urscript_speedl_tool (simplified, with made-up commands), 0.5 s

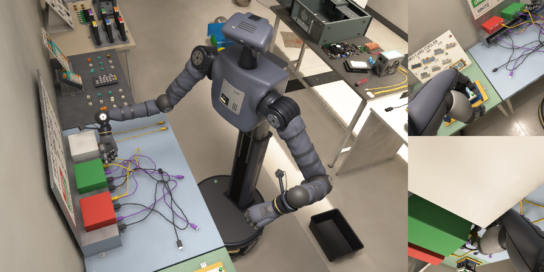R -386 1297 986, 24 11 -97, 2 99 12, 0, tips 13 38 124, 16 58 126, 6 45 63, -10 43 56, -22 42 51. L 240 1129 629, -5 98 19, 96 0 27, 13, tips 15 -27 124, 15 -67 126, 7 -44 74, -10 -41 66, -21 -39 60. Base. Camera 1423, 4 74 67, 100 -5 0

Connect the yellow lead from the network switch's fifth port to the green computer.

right: speedl(in_tool([0.006, 0.000, 0.001, 0.00, 0.00, 0.00]), a=5)
right: rq_move(255)
right: set_thumb([-0.008, -0.002, 0.000])
right: set_index([0.000, 0.000, 0.000])
right: set_middle([0.000, 0.000, 0.000])
right: set_ring([0.000, 0.000, 0.000])
right: set_little([0.000, 0.000, 0.000])
left: speedl(in_tool([0.000, 0.000, 0.000, 0.00, 0.00, 0.00]), a=5)
left: rq_move(221)
left: set_thumb([0.000, 0.000, 0.000])
left: set_index([0.000, 0.000, 0.000])
left: set_middle([0.000, 0.000, 0.000])
left: set_ring([0.000, 0.000, 0.000])
left: set_little([0.000, 0.000, 0.000])
set_base([0.000, 0.000, -0.002])
